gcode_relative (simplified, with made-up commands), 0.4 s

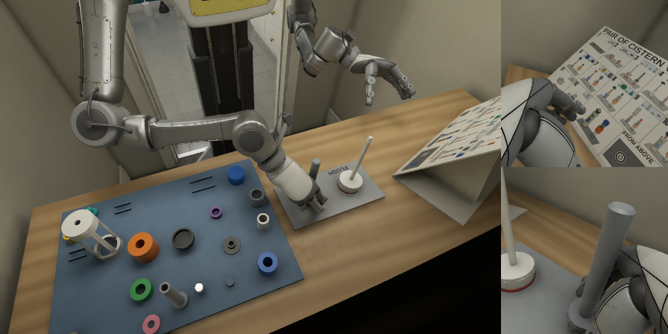R 559 42 36, -11 38 -92, 96 27 0, 44, tips 14 21 134, 26 81 136, 6 80 135, -11 44 71. L 399 361 133, 89 -6 -46, -7 -100 0, 104, tips 9 10 133, 25 -112 135, 6 -113 135, -11 -113 131. Base. Camera 845 -191 600, -59 18 -79, 33 94 -3

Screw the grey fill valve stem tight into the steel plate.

T1 G91 G1 X1.3 Y-1.0 Z-0.9 A0.0 B0.0 C34.4 S43.5
